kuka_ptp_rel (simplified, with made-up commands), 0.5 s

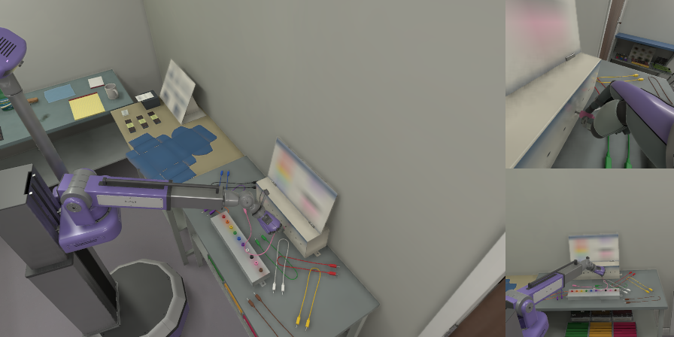R joints 15 79 198 151 41 -97, 829 -249 80, 45 13 -88, 29 -96 0, 0, tips 16 42 122, 16 63 122, 7 33 70, -8 29 64, -17 31 56. Torso joints 697. Base. Camera 440 -1114 1392, 21 68 -70, 95 -32 -3

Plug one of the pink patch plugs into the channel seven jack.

PTP_REL {A1 0.43, A2 -0.18, A3 -11.1, A4 0.25, A5 -0.36, A6 -0.44}
SET_thumb({thumb_x 0.8, thumb_y 0.9, thumb_z -0.3})
